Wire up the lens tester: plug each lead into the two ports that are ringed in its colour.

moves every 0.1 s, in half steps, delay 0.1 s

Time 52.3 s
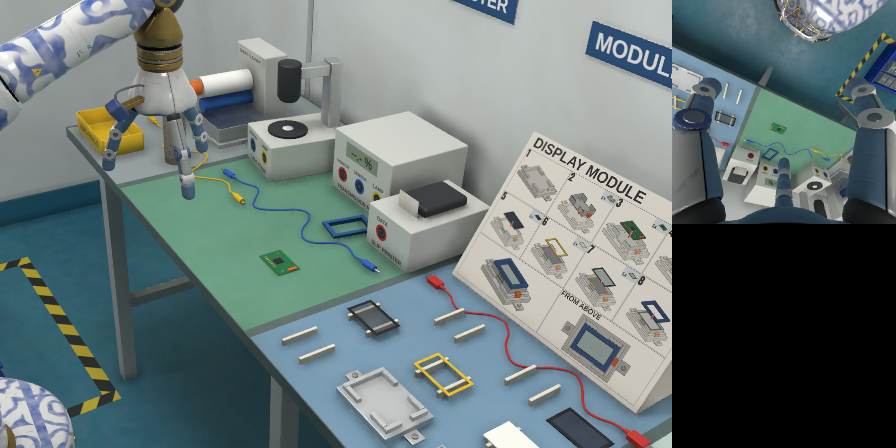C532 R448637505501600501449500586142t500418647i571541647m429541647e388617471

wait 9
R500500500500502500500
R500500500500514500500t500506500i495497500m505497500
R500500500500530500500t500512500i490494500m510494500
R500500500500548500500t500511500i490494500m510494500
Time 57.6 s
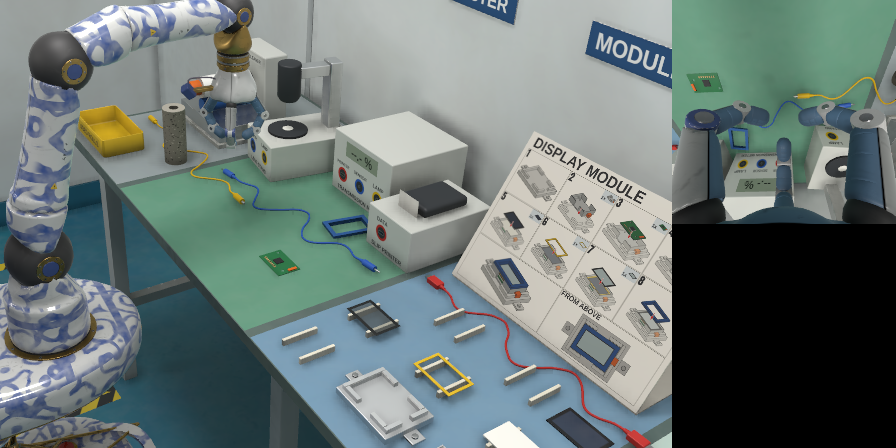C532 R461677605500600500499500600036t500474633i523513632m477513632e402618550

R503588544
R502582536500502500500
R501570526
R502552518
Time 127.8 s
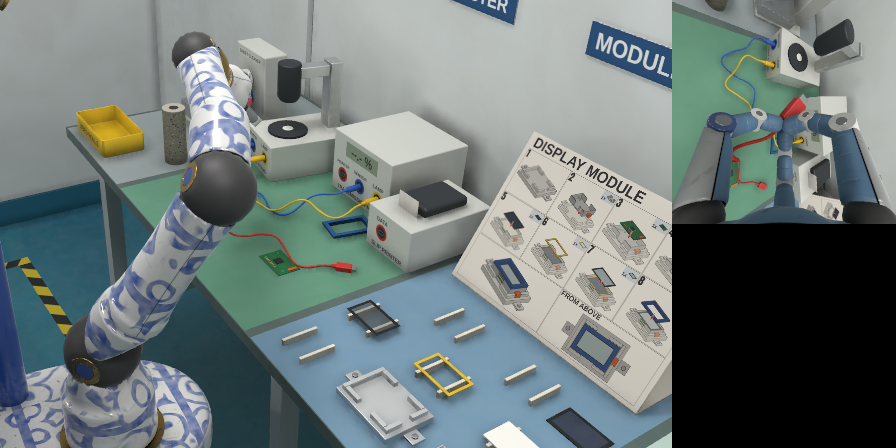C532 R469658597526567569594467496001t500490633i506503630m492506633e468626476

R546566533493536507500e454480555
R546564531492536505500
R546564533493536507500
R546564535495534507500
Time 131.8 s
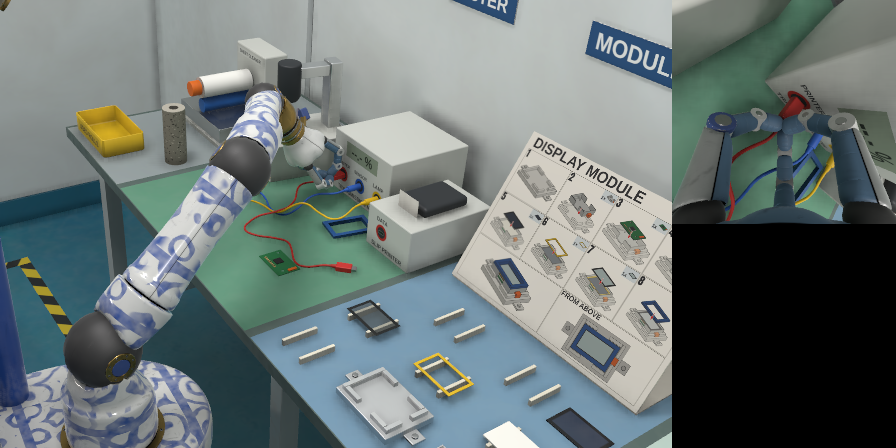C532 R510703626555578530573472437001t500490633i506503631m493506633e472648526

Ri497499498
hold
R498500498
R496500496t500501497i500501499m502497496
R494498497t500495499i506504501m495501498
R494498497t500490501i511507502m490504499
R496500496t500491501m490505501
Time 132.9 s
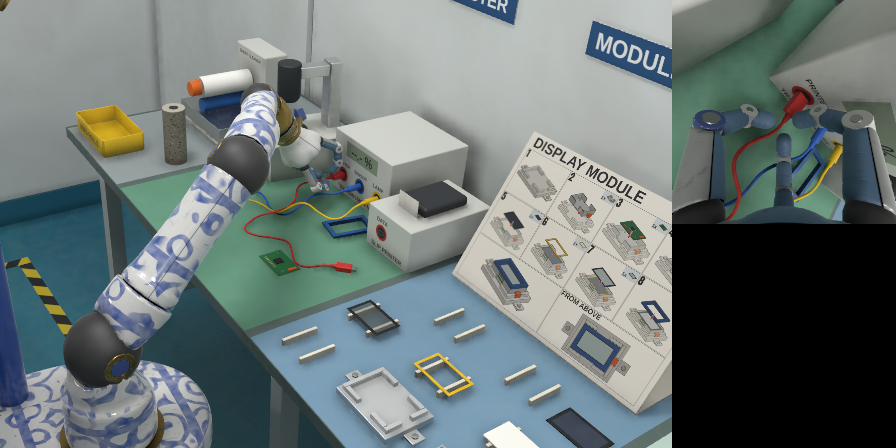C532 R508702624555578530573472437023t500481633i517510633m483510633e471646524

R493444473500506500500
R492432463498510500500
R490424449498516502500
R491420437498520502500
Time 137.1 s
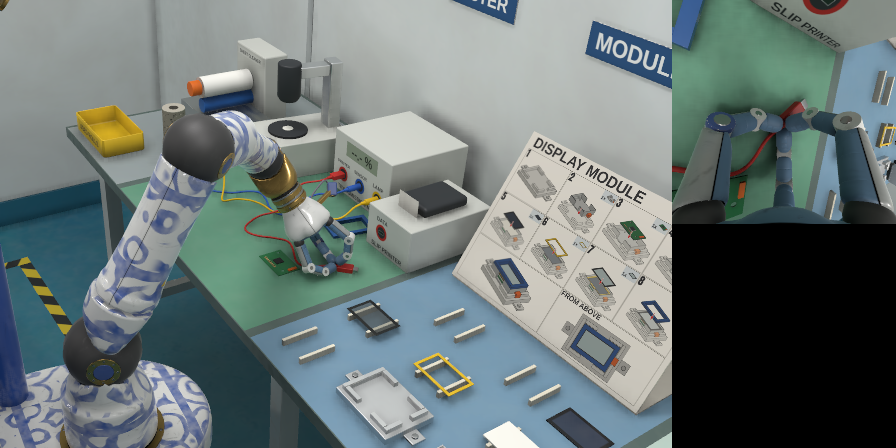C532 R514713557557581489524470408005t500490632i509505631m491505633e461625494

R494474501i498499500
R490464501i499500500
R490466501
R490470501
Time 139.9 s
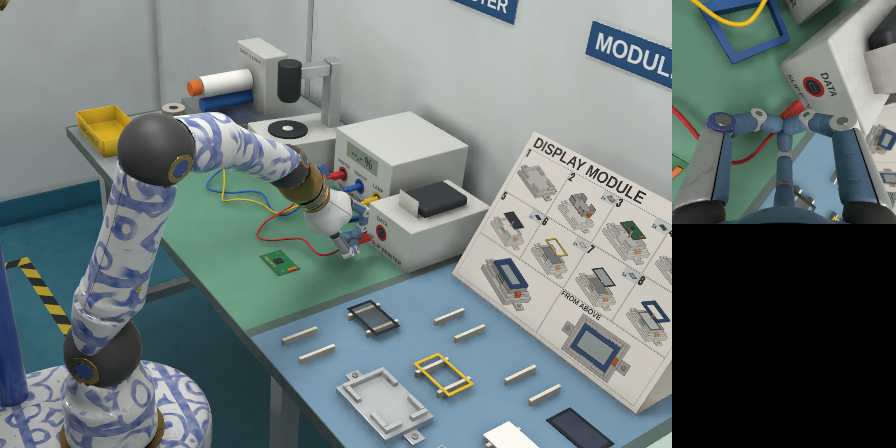C532 R522703564552578536579474444002t500490632i506504630m492506633e450619479

R507500507496500502500
R514500515492498503500
R518502514
R515500512496500500500
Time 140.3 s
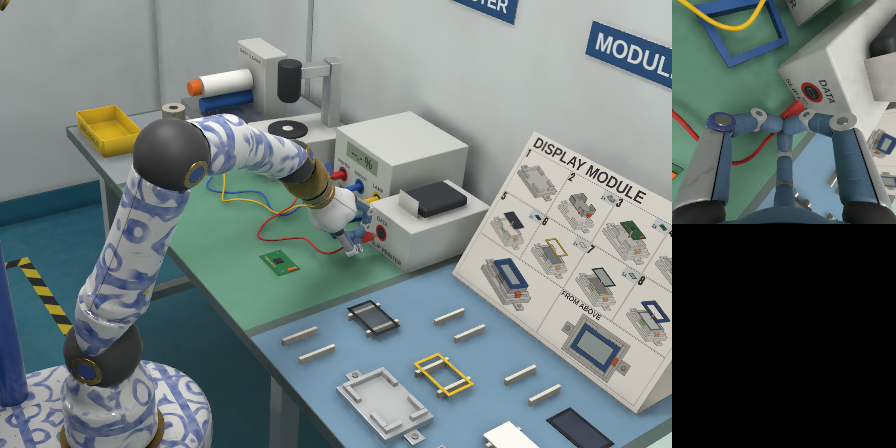C532 R524703566550580534580473446002t500490632i506504630m492506633e457621479

R511500509
R509500507
R509500505
R509500505
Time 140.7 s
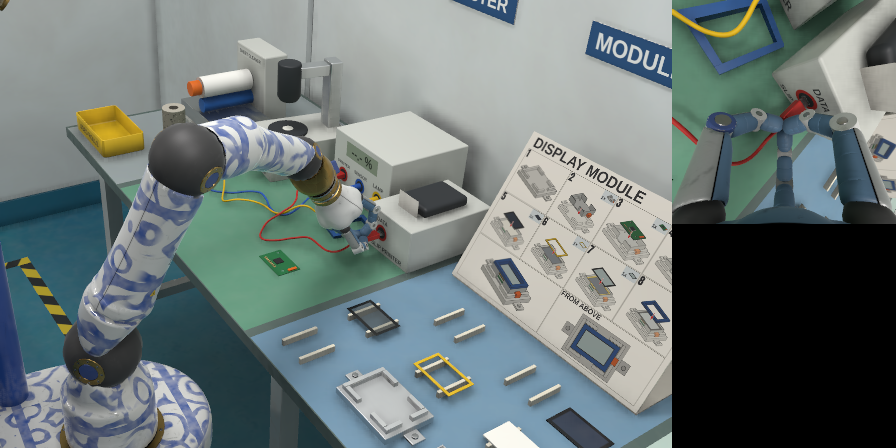C532 R526703568550580533580472446002t500490632i506503630m492506633e460623480

hold
Rt500504498i498499500
Ri498499499m506497496
Rm506496496
R504500502i498499499
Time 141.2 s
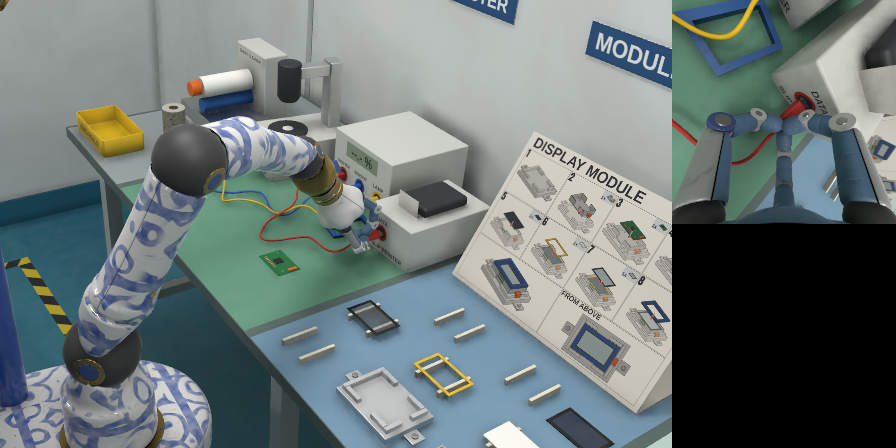C532 R526703568550580533580472446002t500490632i506503630m491505633e460623480

R509500505502500498500
R513500509504500496500
R517500510504500496500
R519500510504500496500
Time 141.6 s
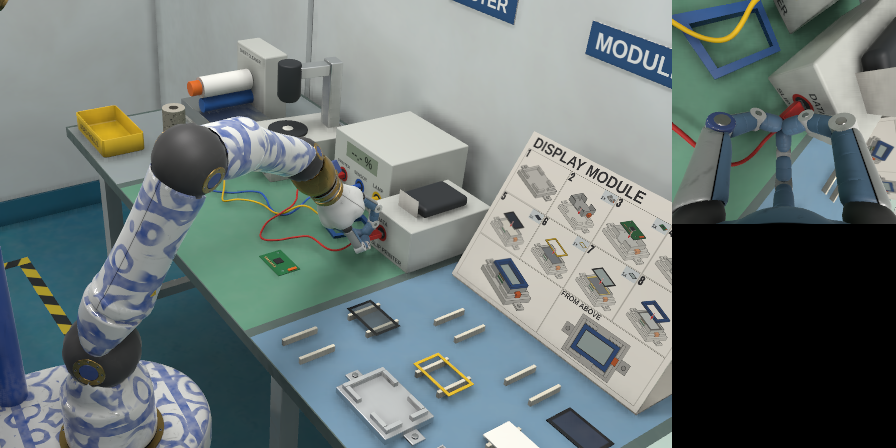C532 R528703569552579534579471446002t500489632i505503630m491505632e461623481

hold
hold
R506502501
R500502498
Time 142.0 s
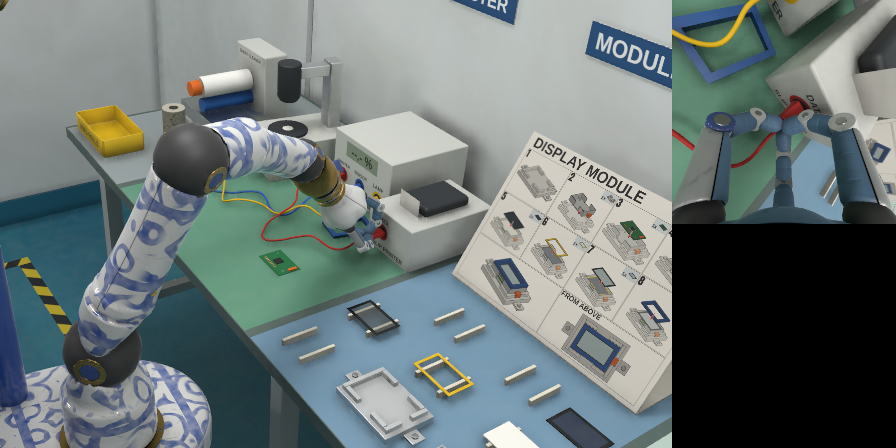C532 R529703570553578535579471446002t500489632i505503630m491505633e461623481

R495500494
R493500493
R493500495
Rt500505497i497499499
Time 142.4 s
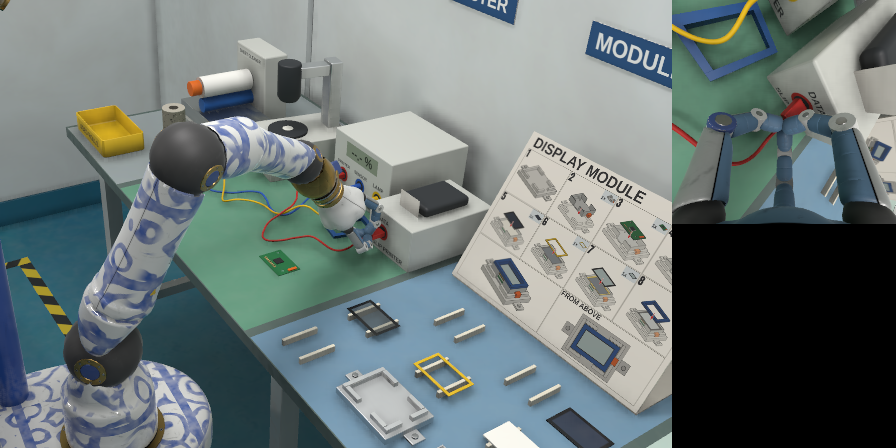C532 R528703569553578535579471445001t500490633i506503630m492505633e459622481

Rt500504498i498499499
Rt500503498m504497497
Ri499499499
R498500496t500500499i502501500m500499498
R496500496t500494500i507504502m495502500
R496498496t500490500i510506502m490505500
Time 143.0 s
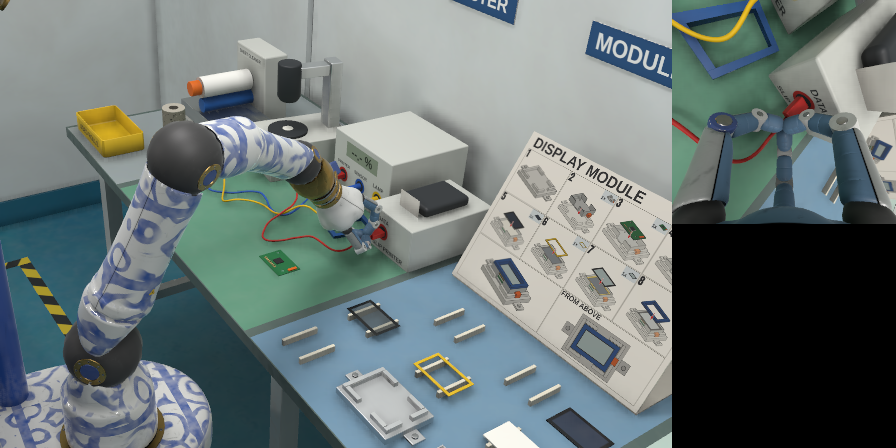C532 R527703568553578535579471445003t500490632i508504631m492505632e459622481

R496498496t500490500i509506502
R496500496t500494500
R496498496
R489484493
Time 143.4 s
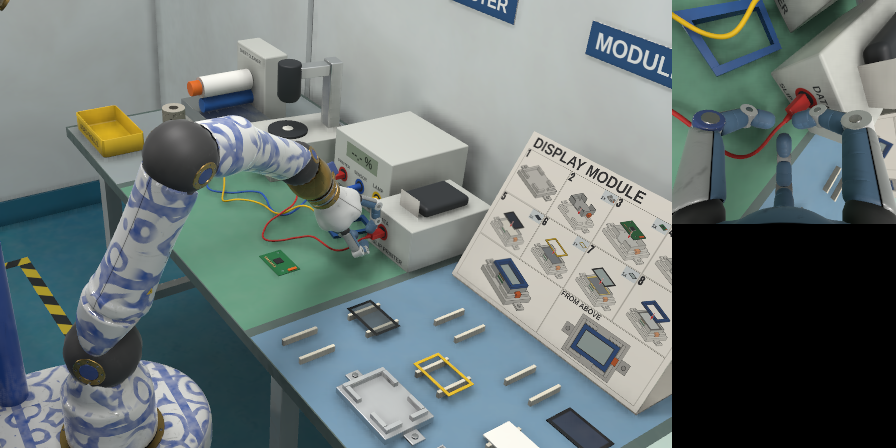C532 R526703567553578535579471445023t500480632i517510633m483510632e457621481

R481470488t500498500i502501500m498501500
R474456481t500497500i504502500m496502500
R467446475t500498500i502501500m498501500
R467452477t500494500i506503500m494503500e428484490
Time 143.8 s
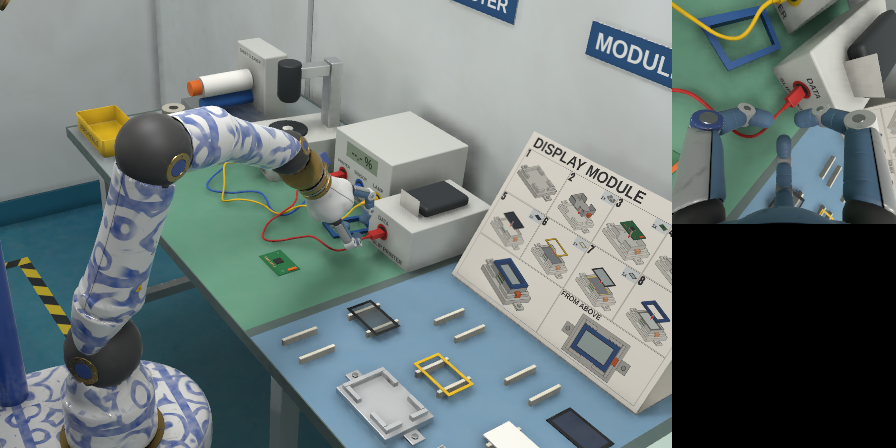C532 R520694564553577535579471445029t500478632i519511633m481511632e444617478

R470466481t500489502i510506502m490506502e465494476
R472468481i509505502e505502449
R472462481t500500499i501500500m500501500e525508433
R470458479t500499500i502501500m498501500
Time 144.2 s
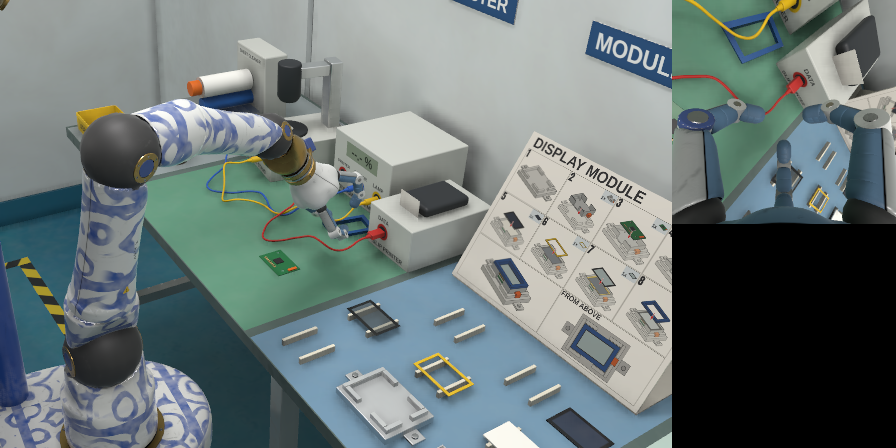C532 R514686559553578535579471446047t500468634i527516634m472516634e442617469

R467456477t500496503i504503503m496502504
R472462479t500490510i510506511m490505511
R480476486500500500500t500487512m489506512
R491488495i508504508
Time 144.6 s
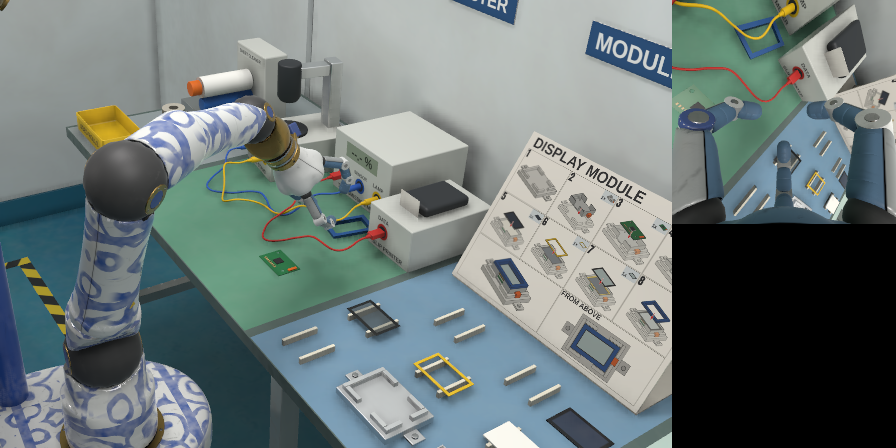C532 R507678555553577535579471446065t500460642i535520643m464520643e445620458

R498496498
Ri502501502
hold
hold
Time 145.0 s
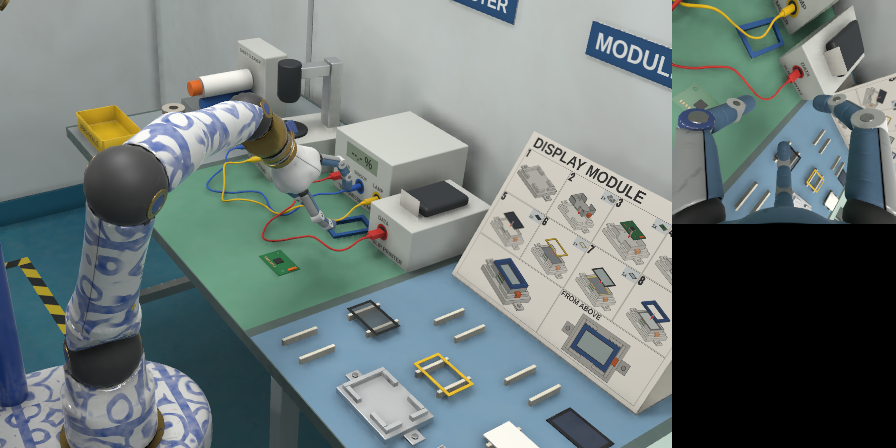C532 R507678555553578535579471446074t500455646i539522647m461522646e445620457

hold
hold
hold
hold
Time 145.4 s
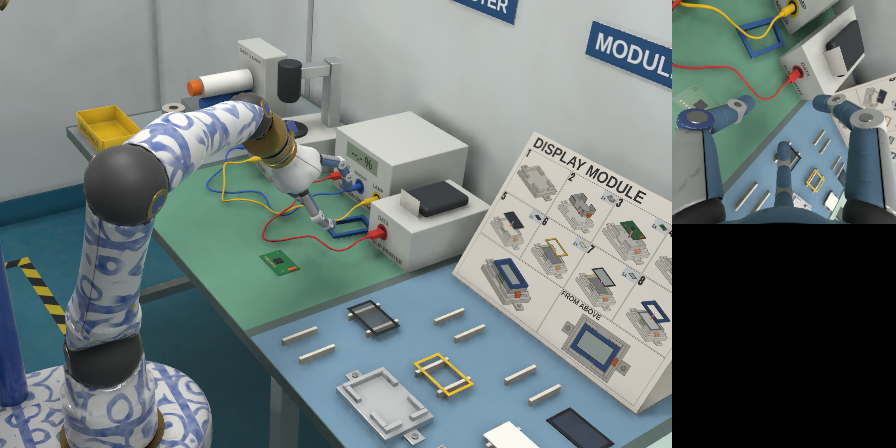C532 R507678555553578535579471446074t500455646i539522647m461522646e445620457

hold
hold
hold
hold
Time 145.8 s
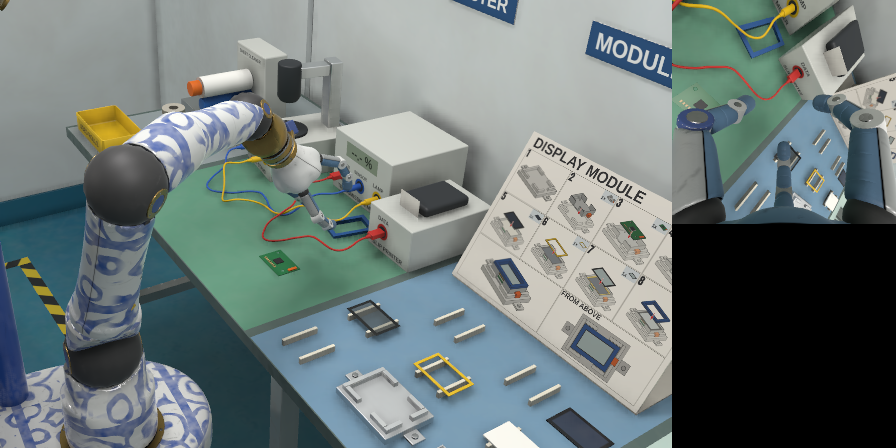C532 R507678555553578535579471446074t500455646i539522647m461522646e445620457

done
